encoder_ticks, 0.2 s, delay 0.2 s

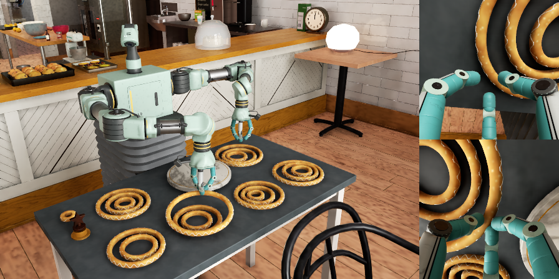R joints 92 14 -94 76 -127 108 74, 580 -62 56, 7 -8 -99, -68 73 -10, 7, tips 0 -16 146, 8 7 144, -4 7 143. L joints 91 87 -94 137 -122 98 -29, 310 372 45, 7 -8 -99, 66 -74 11, 27, tips 0 22 147, 19 -11 146, -19 -11 146. Torso joints 269. Base. Camera 1534 -763 759, -73 56 -40, 62 78 -3
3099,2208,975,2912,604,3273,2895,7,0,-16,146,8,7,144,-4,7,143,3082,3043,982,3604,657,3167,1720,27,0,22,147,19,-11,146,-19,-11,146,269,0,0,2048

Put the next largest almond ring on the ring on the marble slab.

3144,2240,982,3085,623,3291,2864,0,0,4,135,-9,-5,131,10,-6,131,3080,3045,982,3606,656,3165,1721,28,0,22,147,19,-11,147,-19,-11,147,269,0,0,2048
